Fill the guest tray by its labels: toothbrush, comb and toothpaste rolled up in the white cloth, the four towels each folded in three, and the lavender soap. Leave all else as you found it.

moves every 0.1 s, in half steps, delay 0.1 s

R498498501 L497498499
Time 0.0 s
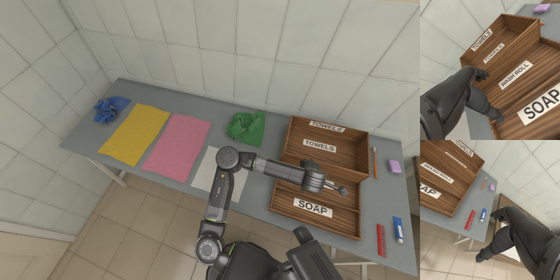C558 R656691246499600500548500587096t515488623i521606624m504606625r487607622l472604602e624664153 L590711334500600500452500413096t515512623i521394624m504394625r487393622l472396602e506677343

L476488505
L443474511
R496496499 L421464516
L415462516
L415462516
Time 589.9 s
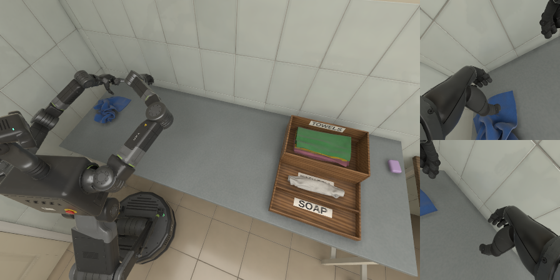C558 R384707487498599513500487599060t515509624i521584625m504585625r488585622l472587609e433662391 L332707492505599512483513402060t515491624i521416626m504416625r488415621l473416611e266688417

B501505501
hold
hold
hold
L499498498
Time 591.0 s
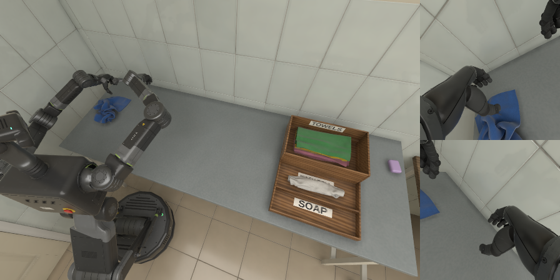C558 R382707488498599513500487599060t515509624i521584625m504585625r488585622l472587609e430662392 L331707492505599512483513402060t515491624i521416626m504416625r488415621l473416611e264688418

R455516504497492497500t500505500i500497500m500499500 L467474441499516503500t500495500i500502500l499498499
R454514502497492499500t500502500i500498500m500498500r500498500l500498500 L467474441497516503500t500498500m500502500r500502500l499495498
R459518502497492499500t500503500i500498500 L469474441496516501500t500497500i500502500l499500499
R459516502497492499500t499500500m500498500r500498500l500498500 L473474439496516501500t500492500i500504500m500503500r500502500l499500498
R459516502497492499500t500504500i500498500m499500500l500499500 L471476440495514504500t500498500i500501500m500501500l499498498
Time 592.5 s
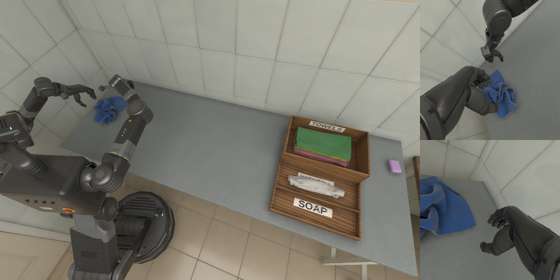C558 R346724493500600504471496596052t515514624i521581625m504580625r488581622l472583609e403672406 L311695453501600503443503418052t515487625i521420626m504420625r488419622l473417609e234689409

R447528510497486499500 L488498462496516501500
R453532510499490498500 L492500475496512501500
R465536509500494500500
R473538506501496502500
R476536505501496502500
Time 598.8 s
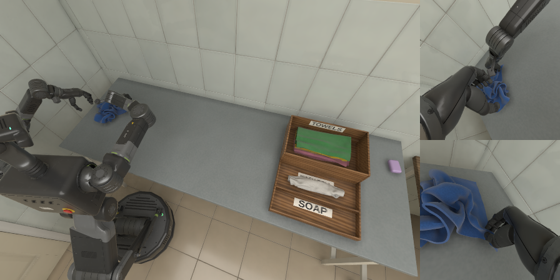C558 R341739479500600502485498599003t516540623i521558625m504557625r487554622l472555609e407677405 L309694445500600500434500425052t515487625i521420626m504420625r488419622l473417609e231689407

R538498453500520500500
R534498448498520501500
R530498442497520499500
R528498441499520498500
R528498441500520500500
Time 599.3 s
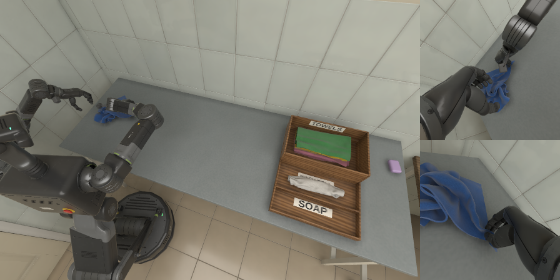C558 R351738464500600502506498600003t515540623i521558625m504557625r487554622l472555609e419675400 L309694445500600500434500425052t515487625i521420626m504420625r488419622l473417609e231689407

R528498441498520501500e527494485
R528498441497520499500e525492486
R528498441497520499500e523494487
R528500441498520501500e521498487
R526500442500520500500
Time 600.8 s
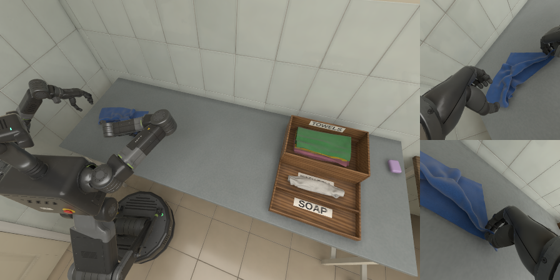C558 R372738422500600502555498584003t514540623i521558625m504557625r487554622l472555609e434673390 L309694445500600500434500425052t515487625i521420626m504420625r488419622l473417609e231689407

hold
R499498498
hold
hold
B500499499
B499493497
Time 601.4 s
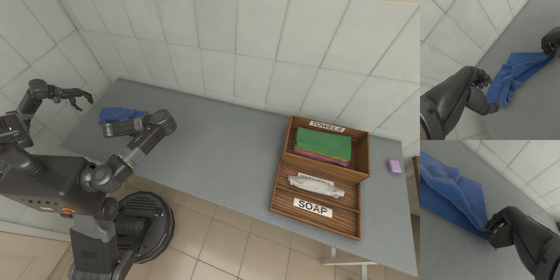C558 R372738421501600502554498584003t514540623i521558625m504557625r487554622l472555609e434673391 L309694445500600500434500425052t515487625i521420626m504420625r488419622l473417609e231689407

B497483492
B495472487
B493462482
B491453478
B489447475
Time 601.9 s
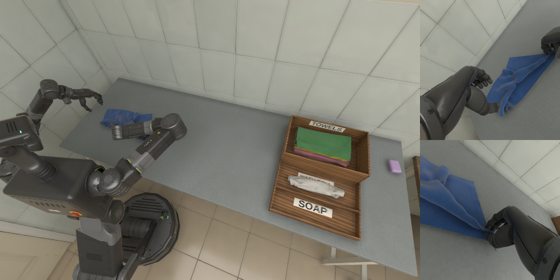C558 R393738414501600501559498581003t514540623i521558625m504557625r487554622l472555609e454673379 L332694441500600500430500428052t515487625i521420626m504420625r488419622l473417609e253689408

L499498498 B488442472
B487438470
B487437470
B487437470
B488440471
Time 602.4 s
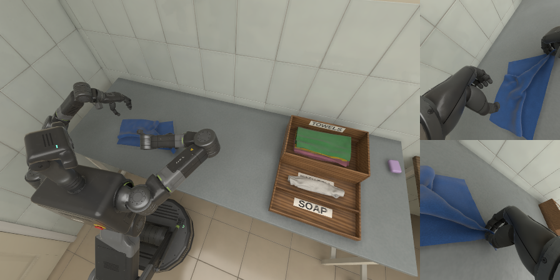C558 R431738397502600501566498575003t514540623i521558625m504557625r487554622l472555609e484673360 L373694431500600499424500436052t515487625i521420626m504420625r488419622l473417609e285689405

B488443472
B490448475
B492456479
B493466484
B495475488
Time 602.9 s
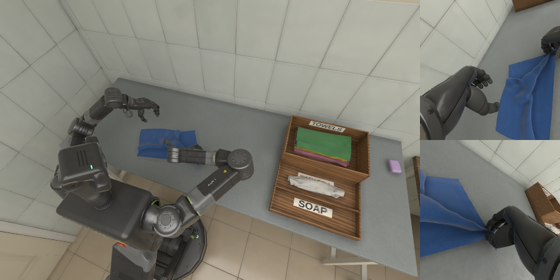C558 R465739378501600501573498568003t514540623i521558625m504557625r487554622l472555609e515673336 L411694417500600500418500443052t515487625i521420626m504420625r488419622l473417609e322689400

B497486493
hold
hold
hold
hold
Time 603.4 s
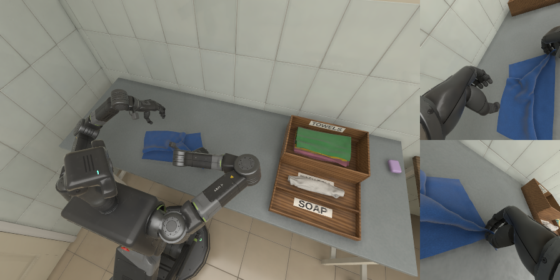C558 R470738375502600501574498567003t514540623i521558625m504557625r487554622l472555609e522673329 L416695415500600499417500444052t515487625i521420626m504420625r488419622l473417609e330689398

hold
hold
hold
hold
L515510500500514500500
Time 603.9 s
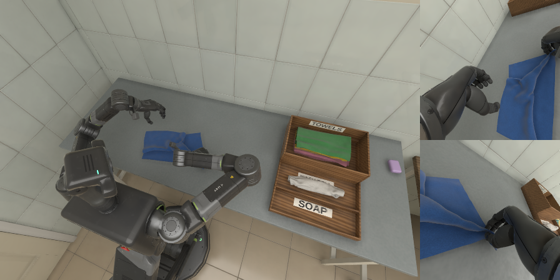C558 R470738375502600501574498567003t514540623i521558625m504557625r487554622l472555609e522673329 L416694414500600500417500444052t515487625i521420626m504420625r488419622l473417609e331689398

L530522501500526500500
L538528501500532500500
L538528501501534497500
L536528501501534497500
L536526501502532499500
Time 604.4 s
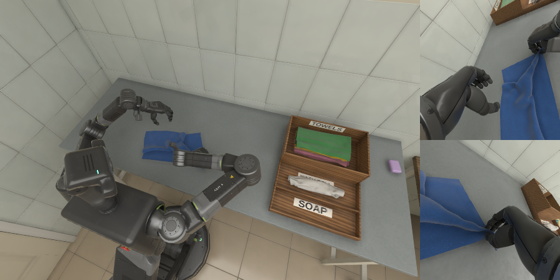C558 R470739375502600501574498567003t514540623i521558625m504557625r487554622l472555609e522673329 L425702415501600500405501470052t515487625i521420626m504420625r488419622l473417609e336694398

L536526501500532500500
L536526501499532498500
L536526501499532498500
L536526501502532499500
L536526501502532499500
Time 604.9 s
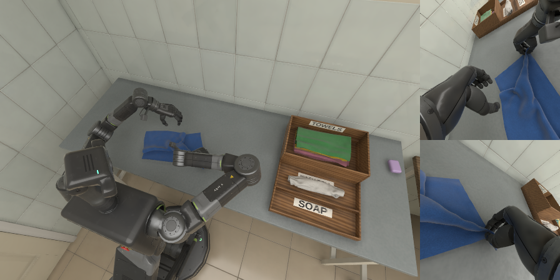C558 R470738375502600501574498567003t514540623i521558625m504557625r487554622l472555609e522673329 L435709416501600500400501499052t515487625i521420626m504420625r488419622l473417609e346697399

L535526499499532498500
L536526501499532498500
L536528501502532499500
L536526501502532499500
L536526501500532500500
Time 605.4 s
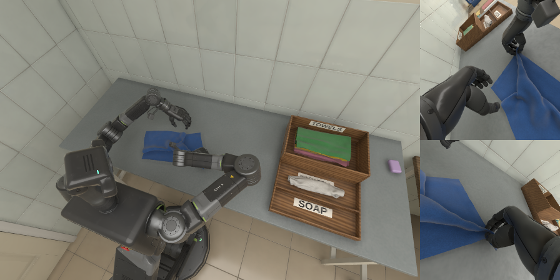C558 R470738375502600501574498567003t514540623i521558625m504557625r487554622l472555609e522673329 L444716417501600499403501526052t515487625i521420626m504420625r488419622l473417609e355699399

L536526501499534498500
L534528500501532497500
L527528498502522499500
L520532496502514499500
L515534495500510500500
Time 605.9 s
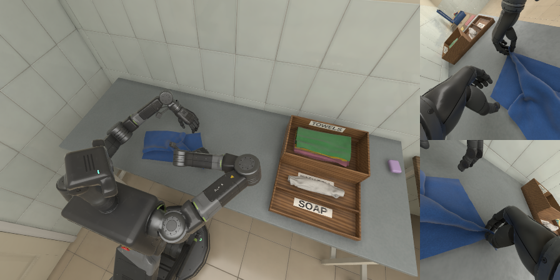C558 R470739375502600501574498567003t514540623i521558625m504557625r487554622l472555609e522673329 L454725417501600499414502551052t515487625i521420626m504420625r488419622l473417609e370699396

L513536496500508500500
L515536495502508499500
L515536495502510499500
L517534495500510500500
L515532495500508500500
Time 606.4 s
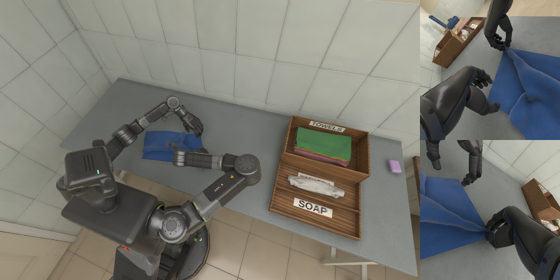C558 R470738375502600501574498567003t514540623i521558625m504557625r487554622l472555609e522673329 L458735416501600499419501558052t515487625i521420626m504420625r488419622l473417609e376701394

L509518495
L501504497
L497498499
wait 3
L496498499
L494498500
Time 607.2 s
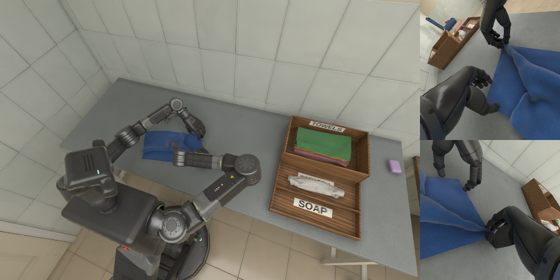C558 R470739375502600501574498567003t514540623i521558625m504557625r487554622l472555609e522673329 L460738416501600499420501560052t515487625i521420626m504420625r488419622l473417609e378702393

hold
hold
hold
L499504498
L499512498
L499516498
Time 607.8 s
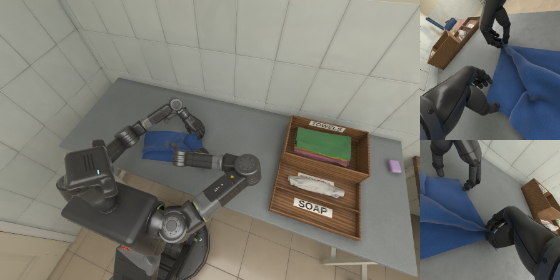C558 R470738375502600501574498567003t514540623i521558625m504557625r487554622l472555609e522673329 L460739416501600499420501560052t515487625i521420626m504420625r488419622l473417609e378703393

L497516499
L497516499
L497516499
L499508498
hold
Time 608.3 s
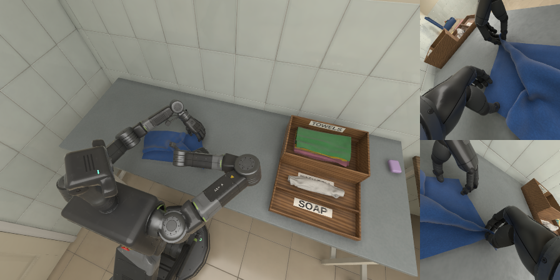C558 R470738375502600501574498567003t514540623i521558625m504557625r487554622l472555609e522673329 L460743416501600499420501560052t515487625i521420626m504420625r488419622l473417609e378704392

Li500499500m500499500
hold
Lt500497500i500501500m500501500r500502500l500502500
Lt500494500i500503500r500507500l500506500
L497504497t500487499i500507500m500503500
Lt501482497i500510499m500505499r500505500l500505500
L495504497t501483497i500510498m500506499r500504500l500504500
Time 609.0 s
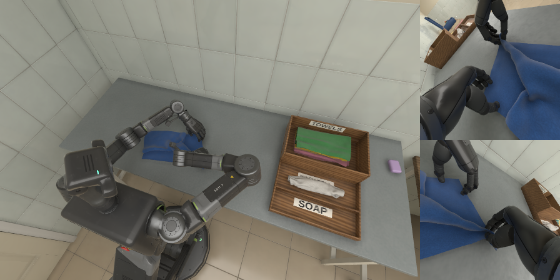C558 R470739375502600501574498567003t514540623i521558625m504557625r487554622l472555609e522673329 L460743416501600499420501560046t515483624i521423626m504421625r488424622l473422609e378704392

L493504498t501487497i500509498m500507499r500505500l500506500
L492502496i500507499m500506500r500506500l500506500
Ri499491497 Lt500497500m500505500r500505500l500505500
L495502497r500504500l500504500
L495502497t500501501i500503500m500503500r500504500l500504500
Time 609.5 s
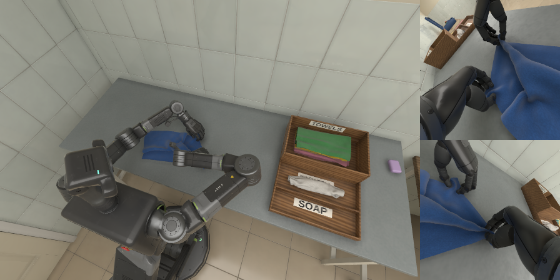C558 R470738375502600501574498567003t514540623i521558625m504558625r487554622l472555609e522673329 L459744415501600499420502560017t516465621i521434624m504431624r488432622l473430609e377705392

Lr500504500l500504500
Ri500491497m500495498 L495502497i500503500
L492502496t500498500i500503500m500502500r500503500l500502500
Lt500494498i500505499m500503500l500502500
L493502498t500493498i500505499m500504500r500502500e495496504
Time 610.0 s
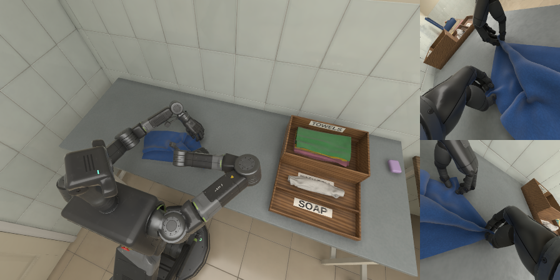C558 R470738375502600501574498567003t514540623i521558625m504558625r487554622l472555609e522673329 L459744414502600499420502560014t516465622i521437624m504434624r488437622l473435609e376706392

L493502498t501493498i500506499l500502500
L493500498m500503500r500502500l500502500
Lt500496499i499505499r500502500l500502500
L495500497t500496499m500502500r500502500l500502500
L494500495i500505499m500502500r500502500l500502500
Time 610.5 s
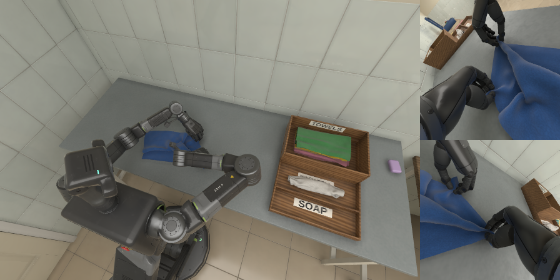C558 R470739375502600501574498567003t514540623i521557625m504558625r487554622l472555609e522673329 L459744414501600499420502560004t516459620i521441624m504439624r488440622l473438609e375705393

Lt501495499i500505499m500502500r500502500l500502500
Li500506499m500502500r500502500l500502500
Lt501494499m500503500r500502500
Li500506498r500502500l500502500
L496502499t501493498i500507498m500503500r500502500l500502500
Lt501492497i500508498m500503499r500502500l500502500
hold
